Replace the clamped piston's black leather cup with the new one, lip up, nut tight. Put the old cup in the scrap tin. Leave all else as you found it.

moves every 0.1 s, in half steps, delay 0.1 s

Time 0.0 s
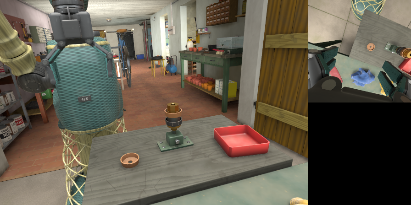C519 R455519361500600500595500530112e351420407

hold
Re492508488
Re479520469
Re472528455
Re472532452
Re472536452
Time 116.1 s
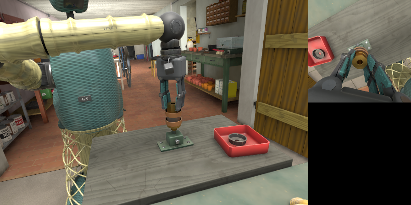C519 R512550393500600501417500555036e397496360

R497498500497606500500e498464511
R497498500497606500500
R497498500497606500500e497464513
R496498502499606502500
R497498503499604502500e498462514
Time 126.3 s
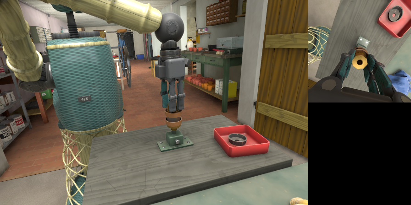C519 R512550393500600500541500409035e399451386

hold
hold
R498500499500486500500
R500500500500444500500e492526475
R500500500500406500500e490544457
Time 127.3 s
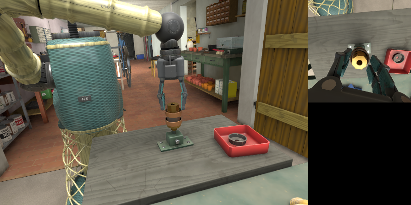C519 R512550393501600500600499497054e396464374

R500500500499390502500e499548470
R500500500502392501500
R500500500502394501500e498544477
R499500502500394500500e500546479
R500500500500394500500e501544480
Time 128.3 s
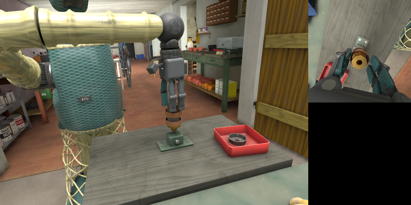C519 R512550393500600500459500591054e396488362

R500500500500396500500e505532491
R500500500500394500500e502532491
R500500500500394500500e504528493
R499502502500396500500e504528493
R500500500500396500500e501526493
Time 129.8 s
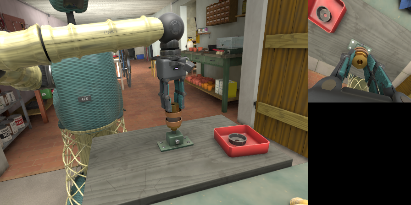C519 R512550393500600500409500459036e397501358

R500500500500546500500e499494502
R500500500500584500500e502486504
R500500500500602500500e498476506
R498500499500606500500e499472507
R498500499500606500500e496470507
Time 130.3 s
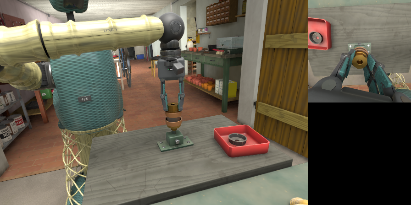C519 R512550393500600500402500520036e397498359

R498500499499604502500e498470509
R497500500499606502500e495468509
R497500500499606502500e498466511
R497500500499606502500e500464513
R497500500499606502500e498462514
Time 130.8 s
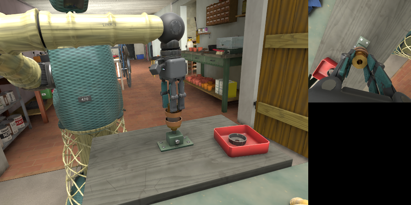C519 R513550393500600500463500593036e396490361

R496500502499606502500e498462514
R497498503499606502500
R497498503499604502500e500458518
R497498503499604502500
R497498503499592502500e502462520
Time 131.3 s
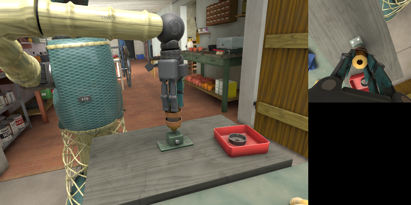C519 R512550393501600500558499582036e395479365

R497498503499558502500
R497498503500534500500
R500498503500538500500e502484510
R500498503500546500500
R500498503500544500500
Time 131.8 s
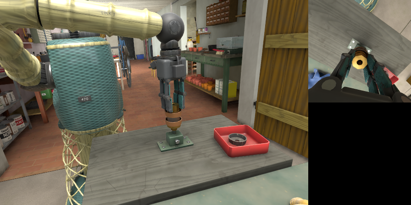C519 R512550393500600500590500544035e396473369

R500498503500540500500e501484508
R500498503500530500500
R500498503500530500500
hold
hold
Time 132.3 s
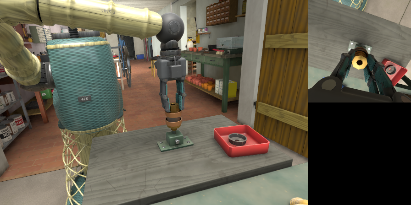C519 R512550393500600500597500523036e396469371

R500498503502516501534
hold
hold
R500500500
hold
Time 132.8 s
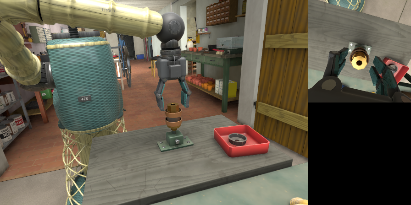C519 R512550393500600500598500518070e396469371

R498490499
R500476500
R500450500e491482508
R499428502e488476511
R499420502e488472514
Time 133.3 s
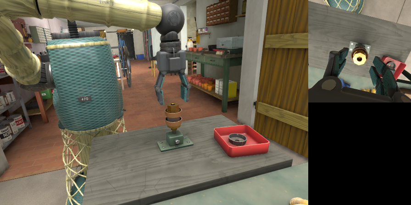C519 R512543393500600500599500516070e395466372

R500422503e491470516
R502440501e494478513
R500464500e496486507
R500482500e499494504
hold
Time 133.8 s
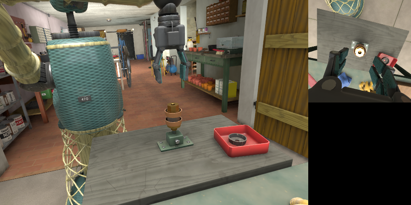C519 R512527393500600500599500516070e393460376

hold
hold
hold
hold
hold
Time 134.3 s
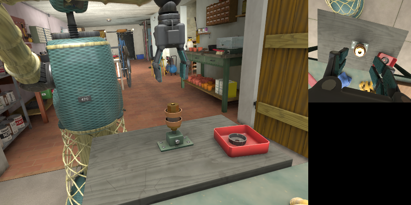C519 R512526393500600500599500516070e393460376

hold
hold
hold
hold
hold
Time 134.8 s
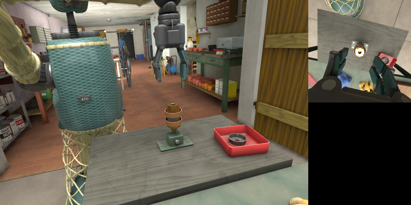C519 R512527393500600500599500516070e393460376

done
